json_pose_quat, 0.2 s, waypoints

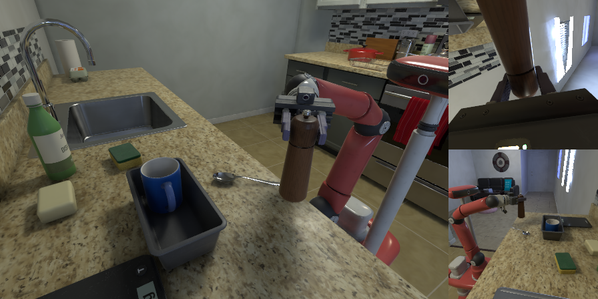R 433 159 1105, 68 73 -7, -73 68 0, 47. Camera 724 410 1279, -42 -76 -49, -88 48 0
{"arm": {"position": [0.433, 0.159, 1.105], "rotation": [0.624, -0.293, 0.671, 0.274], "gripper": 0.047}}

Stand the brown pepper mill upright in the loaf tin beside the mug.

{"arm": {"position": [0.483, 0.151, 1.118], "rotation": [0.631, -0.276, 0.677, 0.258], "gripper": 0.037}}
